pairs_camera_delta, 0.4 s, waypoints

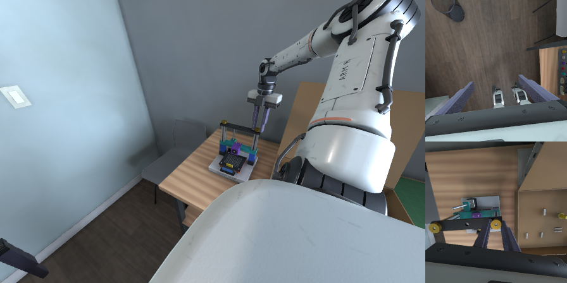R 215 -64 675, 0 83 56, 76 37 -54, 29. L -402 311 253, 0 82 57, 50 -49 72, 128. Base. Head -60 34. Camera 592, 0 -82 -57

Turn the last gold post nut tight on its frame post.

R: position x=+0 y=+0 z=+0 rotation rx=+0.1 ry=+40.5 rz=+27.5 grip=-11 | L: position x=+0 y=+0 z=+0 | base forward=+0 left=+0 turn_left=+0.0 | head pan=+0.1 tilt=+0.0
